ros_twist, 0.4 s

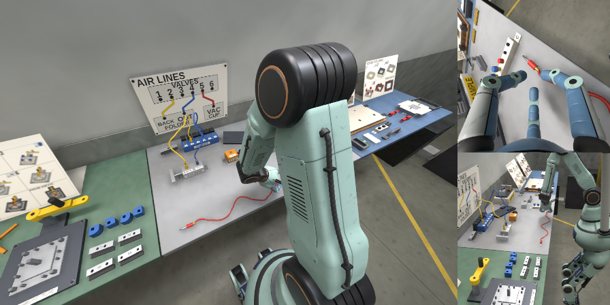R 291 -191 907, -2 -70 -71, 2 71 -70, 28, tips 0 -22 147, 19 10 147, -19 11 146. Base. Head -25 48. Camera 44 177 1522, 61 -28 -74, -42 -91 0

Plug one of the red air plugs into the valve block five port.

twist: {linear: {x: -0.003, y: -0.065, z: -0.030}, angular: {x: -0.02, y: 0.01, z: 0.04}}
gripper: {position: 0.028}
thumb: {thumb_x: 0.000, thumb_y: 0.000, thumb_z: 0.000}
index: {index_x: 0.000, index_y: 0.000, index_z: 0.000}
middle: {middle_x: 0.000, middle_y: 0.000, middle_z: 0.000}
cmd_vel: {linear: {x: 0.000, y: 0.000}, angular: {z: 0.000}}
head: {pan: 0.00, tilt: 0.00}
